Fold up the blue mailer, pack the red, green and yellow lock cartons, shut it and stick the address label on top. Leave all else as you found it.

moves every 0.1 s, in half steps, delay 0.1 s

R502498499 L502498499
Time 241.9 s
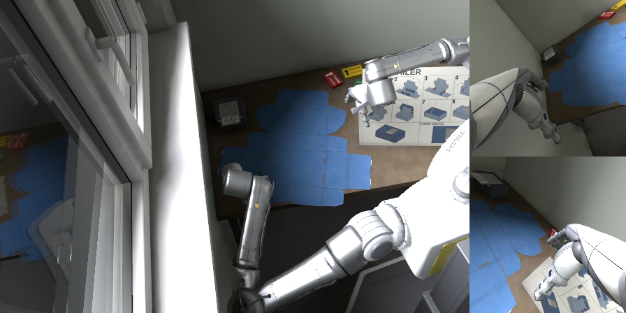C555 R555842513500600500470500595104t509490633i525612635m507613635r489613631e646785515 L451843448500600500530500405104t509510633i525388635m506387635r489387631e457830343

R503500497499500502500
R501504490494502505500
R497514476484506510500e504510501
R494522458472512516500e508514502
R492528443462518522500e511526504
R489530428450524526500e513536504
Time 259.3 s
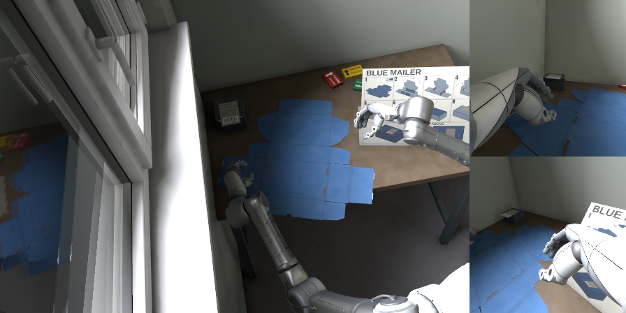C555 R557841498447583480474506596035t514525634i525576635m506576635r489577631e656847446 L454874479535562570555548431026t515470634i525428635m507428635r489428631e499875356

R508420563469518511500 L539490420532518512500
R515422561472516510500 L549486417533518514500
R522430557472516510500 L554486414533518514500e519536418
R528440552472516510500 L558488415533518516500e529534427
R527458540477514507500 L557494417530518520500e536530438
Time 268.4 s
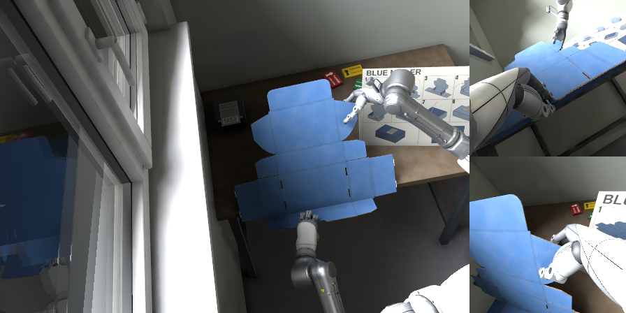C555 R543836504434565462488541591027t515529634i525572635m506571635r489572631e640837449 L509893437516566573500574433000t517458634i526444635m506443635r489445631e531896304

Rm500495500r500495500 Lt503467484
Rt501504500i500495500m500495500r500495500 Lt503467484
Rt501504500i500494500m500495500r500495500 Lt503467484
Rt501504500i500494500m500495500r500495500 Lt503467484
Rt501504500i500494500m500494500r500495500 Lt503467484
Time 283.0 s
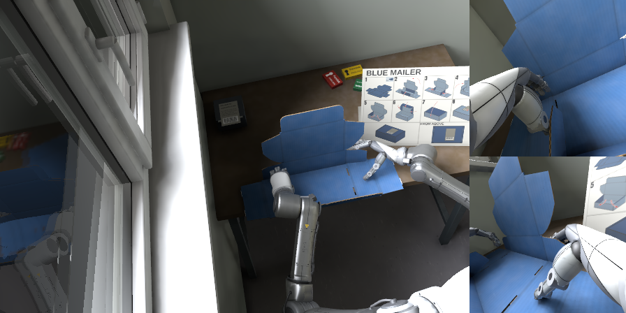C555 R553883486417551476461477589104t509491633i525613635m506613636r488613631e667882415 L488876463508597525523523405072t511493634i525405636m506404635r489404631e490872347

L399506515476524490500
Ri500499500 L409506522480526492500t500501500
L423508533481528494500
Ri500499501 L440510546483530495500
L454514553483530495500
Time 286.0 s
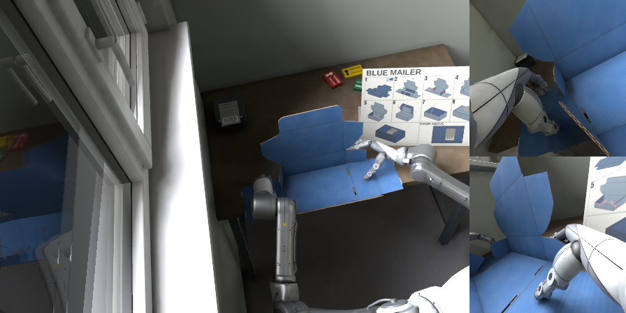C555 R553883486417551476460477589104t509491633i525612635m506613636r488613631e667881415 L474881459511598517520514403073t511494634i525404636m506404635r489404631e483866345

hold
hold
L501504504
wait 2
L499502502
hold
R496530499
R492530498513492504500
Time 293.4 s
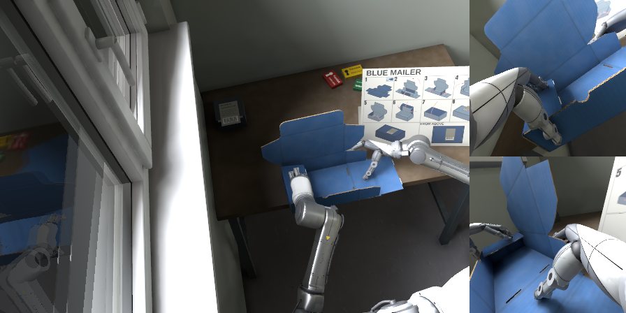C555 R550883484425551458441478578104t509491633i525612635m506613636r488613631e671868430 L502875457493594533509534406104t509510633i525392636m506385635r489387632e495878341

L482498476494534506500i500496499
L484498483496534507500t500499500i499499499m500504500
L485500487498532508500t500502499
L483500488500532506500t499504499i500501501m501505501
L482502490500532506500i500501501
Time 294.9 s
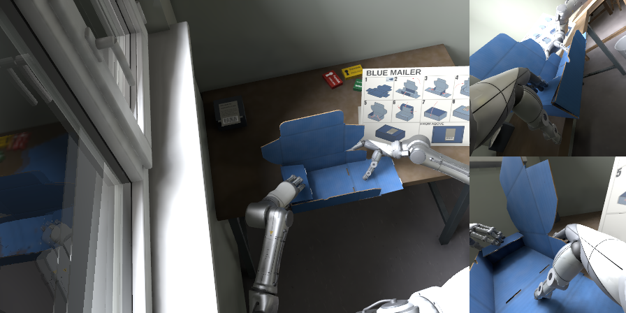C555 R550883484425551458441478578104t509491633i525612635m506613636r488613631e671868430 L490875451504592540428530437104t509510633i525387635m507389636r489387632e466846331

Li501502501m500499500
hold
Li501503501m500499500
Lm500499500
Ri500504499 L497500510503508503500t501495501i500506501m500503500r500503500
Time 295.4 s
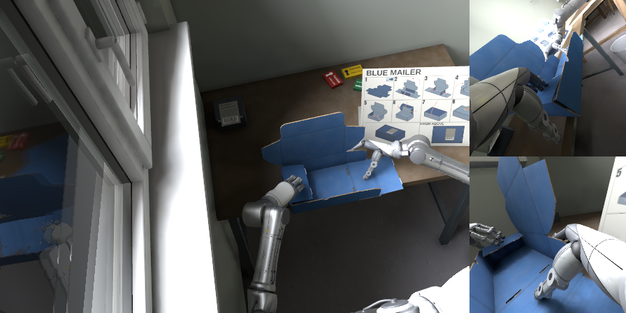C555 R550883484425551458441478578104t509491633i525610635m506613636r488613631e671868430 L490875451505591540427531439104t509510633i525386634m506388636r489387632e466846332

Ri500504498 L491498522511520505500t501491501i500509501m500507500r500507500
L488498532516530509500t502489501i500511501m500510500r500510500
Ri500503498 L488500532519532512500t502490500i499511501m500511500r500510500
Ri500504498 L493500529519532512500t502491500i499512501m500511500r500510500
Ri500505498 L496500526519532514500t501491500i499513500m500511500r500510500
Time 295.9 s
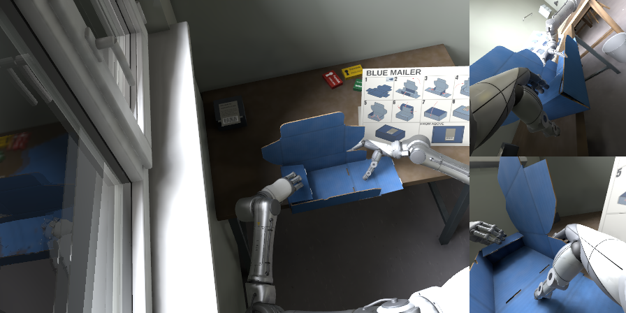C555 R550883484425551458441478578104t509491633i525611635m506613636r488613631e671868430 L488874457508587549415532458085t511498634i525396635m506398636r489397632e467846338

L499498525519532514500t502491500i500512500m500510500r500511500
Ri500506497 L499498525520530517500t502491500i500511500m500510500r500511500
L499498523520530517500t501491500i500512500m500511500r500511500
L499496523520530517500t501492500i500512500m500505500r500505500
Ri501505497 L500498519517524514500t500498500i500512500m500504500r500504500
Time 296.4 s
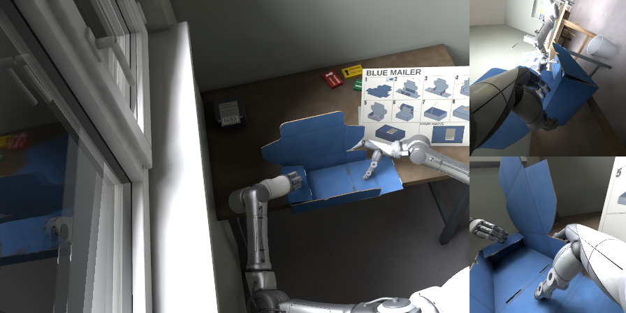C555 R550883484425551458441478578104t509491633i524613634m506613636r488613631e671868430 L488872463514578561404525490056t513484634i525408635m506415636r489414632e470847348

L502502515509512505500t500498500i500505500
L500504513502506499500t500499500i500505500
Ri501505497 L500506513499504496500t500501500i500501500
L503506511500504494500t500494499i500505499m500502499
L503506511500504494500t501487498i500508499m500504499
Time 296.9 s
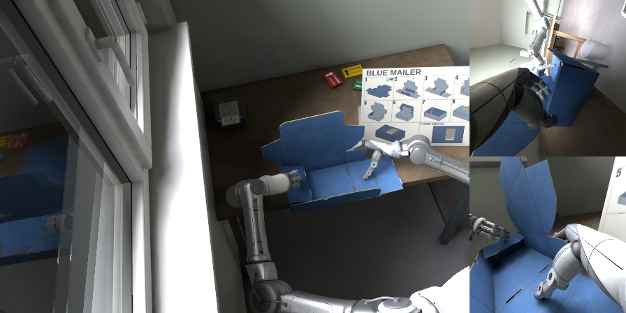C555 R550883484425551458441478578104t509491633i525614634m506613636r488613631e671868430 L488872467521573565403523506047t513480634i524415636m506419636r489418632e473846356

L503504511499504496500t501482496i500511498m500505498
L503504511499504496500t499504500i500503500m501498500
L501504511499504496500t498510502i500501501
L503504511499504496500t498512502
L503504511500504494500t499505501i501501501m500499501
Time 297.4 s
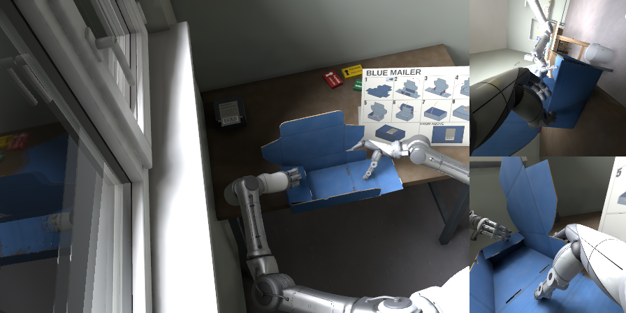C555 R550883484425551458441478578104t509491633i525615634m506613636r488613631e671868430 L489872469527571565404527510040t514476634i524419635m507420635r489418632e474846359

L503504509502504494500t500501500
L502504507501504496500t500499500
hold
L501502504
Li500501499
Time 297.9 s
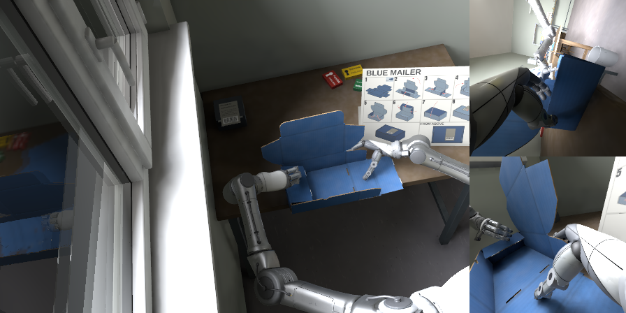C555 R550883484425551458441478578104t509491633i525615634m506613636r488613631e671868430 L490872470532570564406532513045t514480634i525419636m507419636r489418632e476846363

hold
Lt500498500i500503499m500501500r500501500
L503508505501496504500t501495500i500501500m500505500r500505500
L506514508501492511500t501494500i499500500m500505500r500506500
L506520508499488516500t500499500m500506500r500506500
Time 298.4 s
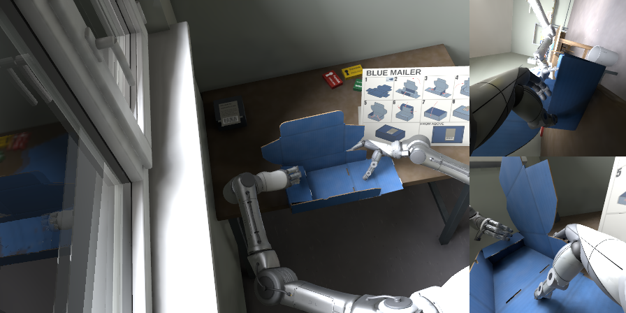C555 R550883484425551458441478578104t509491633i525615634m506613636r488613631e671868430 L490872471531570565406530512042t514478635i525419635m507421636r489420632e476846363

L503524505500484519500m500506500r500506500
Ri500503499 L501524502500484519500i501500500m500506500r500506500
L500522500500484519500i501500500m500506500r500506500
Ri500499500 L499520502501484517500t500496499i501501500m500501499r500500499
Ri500497501 L498518501502486515500t501491499i500504500m500502499r500498500
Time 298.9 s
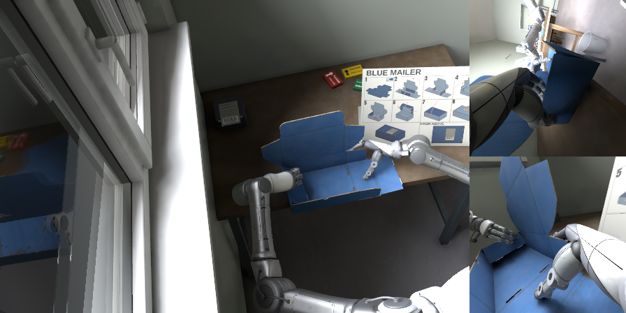C555 R550883484425551458441478578104t509491633i525617633m506613636r488613631e671868430 L490877471511573567401515500038t514477635i525418635m507429636r489430632e474849356

Ri500496501 L496516501502488513500t501491499r500498500
L495514503502488513500t500493498i500504499
L494514505501490511500t500492498i500505499m500506499r500502500
L494512505502494507500t500493498i500506499m500507498r500503500
L493508504503496505500t500493499
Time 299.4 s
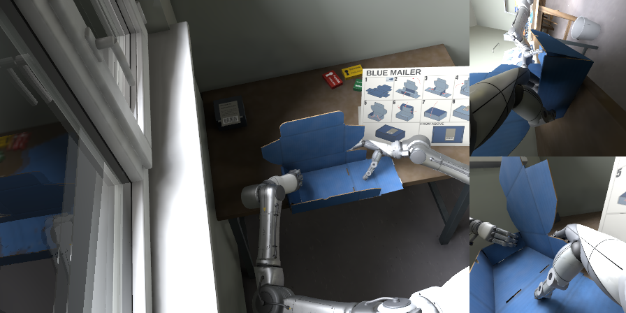C555 R550883484425551458441478578104t509491633i525612634m506613636r488613631e671868430 L489880472495572569401504490026t516468633i525423635m507430635r489429631e473851352

L494504505503496503500t499493499i499504500m500506499
L494502505501496502500t499493499i499504500m500506499r500501500
L497500503501496504500t499492498i499505499m499508498r500502500
L497500503499496504500t499490497i500507498m499510497r500503500
L497500503499496502500t499489497i500507498m499511497
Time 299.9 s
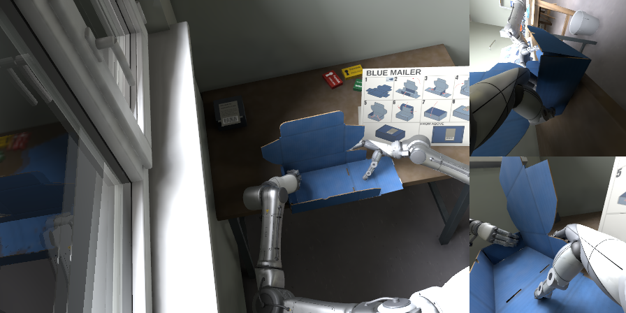C555 R550883484425551458441478578104t509492633i525612634m506613636r488613631e671868430 L488880472491570570401500487019t516464633i524427635m507432635r489432631e473851350

L499498502499496502500t499488496
L499498502499496504500t499486496i499507499r500501500
L498498501499496504500t499484495m500511496r500501500
L498496501499496504500t499483494i499508498
Lt499481493i500509497m500513495r500501500
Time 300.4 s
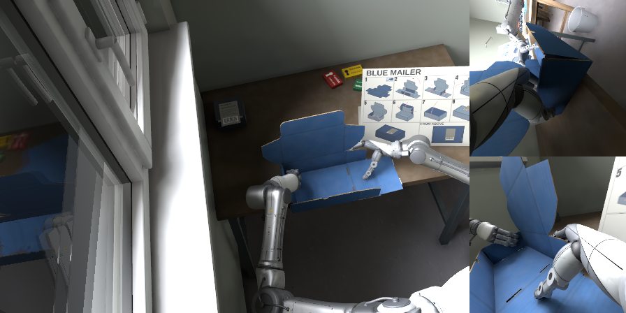C555 R550883484425551458441478578104t509492633i525612634m506613636r488613631e671868430 L488880472487571569401498484017t516464633i524429635m507433636r489435631e473851350

L498496501501496504500t499481493i500510497m499513495r500501500
Lt499479492
L498498501499496504500t500478492i499510497m499514495
L498498501499496504500t500477491i499511497
L498496501499496504500t500476491m499514494
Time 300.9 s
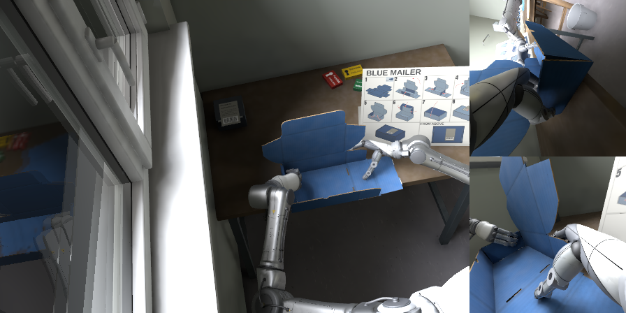C555 R550883484425551458441478578104t509492633i525612634m506613636r488613631e671868430 L488879472484570569402495482016t516464633i525430634m507433636r489436631e473851350

L498498501499496504500t500475490i499512497m499515494
L496498501499494504500t500474489i498512496e496494499
L495498503t500473489i498513496e496492499
Re492522479 L495496503500498500500t500472488m499516493
L495496503501498496500t500472488
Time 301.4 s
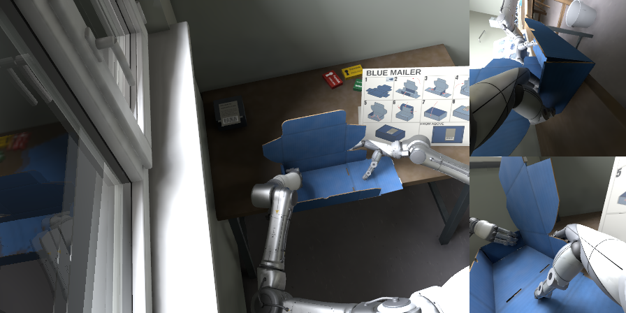C555 R550883484425551458441478578104t509492633i525612634m506613636r488613631e671868430 L488878472480570568402493479016t516464634i524430634m507433636r489436631e472850349

L495494503501498496500t500472488
L496494501501498496500t499473488
L496492501501498496500t499473489
L496492501501498496500t499473489m500517493r500505498
L495492503501498496500t499473489
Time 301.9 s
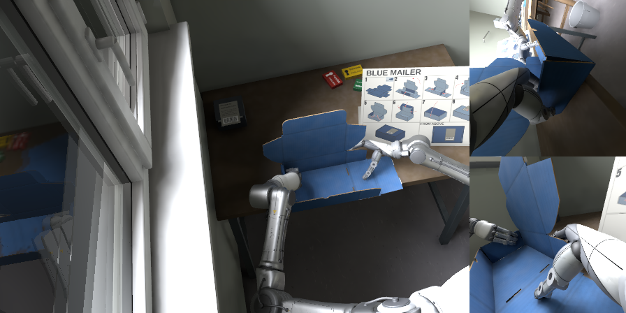C555 R550883484425551458441478578104t509492633i525612634m506613636r488613631e670869430 L488878472483571569402497479015t516463633i524430634m506433636r489435632e472850349

Lt498474489
Lt498474488m498517492
Lt498474489
Lt498474489
Lt498474489
Lt498474489
L495494503501498498500t497474489
L495494503501498496500t497474489
L496492501501498496500t497474489
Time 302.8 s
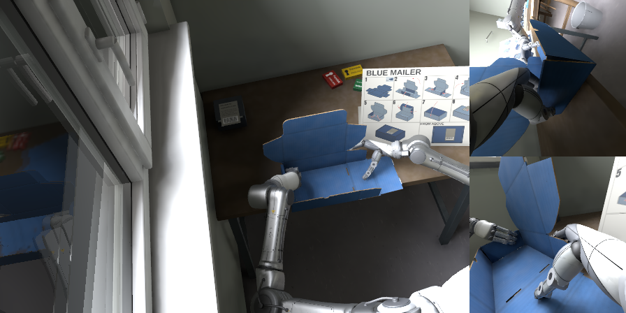C555 R550883484425551458441478578104t509492633i525612634m506613636r488613631e670869430 L488877472485571569402499479015t516463633i524431634m506433636r489436631e472850349

L496492501501498496500t497474489i499512496
L495492503501498496500t497474489
L495494503501498496500t497472489i499514496m499519492
L495492503501498496500t497472489
L495492503501498496500t497472489
